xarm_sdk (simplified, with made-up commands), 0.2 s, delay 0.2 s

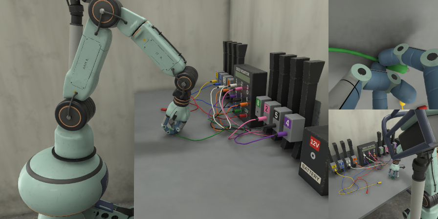R 328 2 3, -19 28 -94, -52 79 33, 14, tips 0 28 103, 8 -2 134, -8 -2 134. Base. Camera 202 -946 447, 9 94 -33, 99 -12 -6
arm.set_servo_cartesian([327.5, 2.2, 3.3, 160.5, -0.4, -146.7])
arm.set_gripper_position(82)
arm.move_thumb(0.0, 28.2, 102.6)
arm.move_index(7.9, -1.7, 134.0)
arm.move_middle(-7.9, -1.9, 133.9)
base.move(0.0, 0.0, 0.0)

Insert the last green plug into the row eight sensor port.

arm.set_servo_cartesian([328.0, 1.1, 22.9, 160.5, -0.4, -147.0])
arm.set_gripper_position(98)
arm.move_index(-9.7, -4.0, 122.4)
arm.move_middle(10.1, -2.9, 122.9)
